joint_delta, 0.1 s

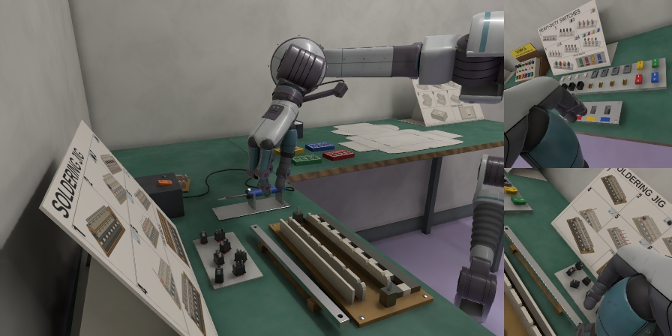R joints 96 89 -63 115 65 -61 43, 668 -531 921, 1 -1 -100, 98 -19 1, 11, tips 22 36 153, 23 80 154, 9 54 93. L joints 122 30 -75 113 58 -97 77, 718 -22 1034, 0 0 -100, -100 0 0, 119, tips 22 14 152, 30 -130 154, 6 -130 154. Torso joints 340. Camera 1232 -228 1174, -80 -50 -32, -52 85 -3

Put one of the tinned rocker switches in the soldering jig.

R495480502459503509476499t500500500i500500500m500499500 L500500500499500500500500
